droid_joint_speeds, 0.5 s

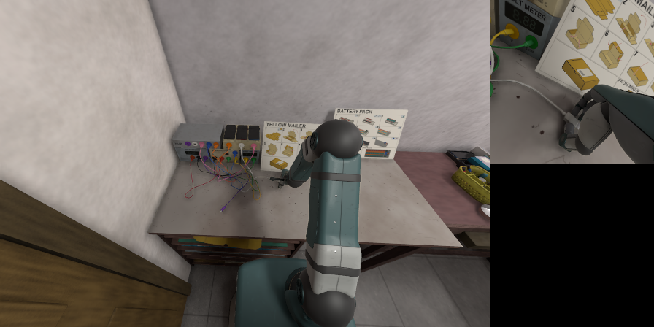R joints 3 40 121 -20 16, 577 0 -4, 5 17 -98, 96 -27 0, 8, tips 17 30 106, 18 63 108, 6 44 75. Torso joints 626. Base. Camera 19 176 757, 68 3 -74, 4 -100 0

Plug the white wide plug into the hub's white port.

[0.00, 0.00, 0.01, 0.00, 0.00, 0.96, 0.001, 0.005, -0.002, -0.001, -0.006, -0.003, 0.000, -0.002, -0.003, 0.000, 0.000, 0.000, 0.000]
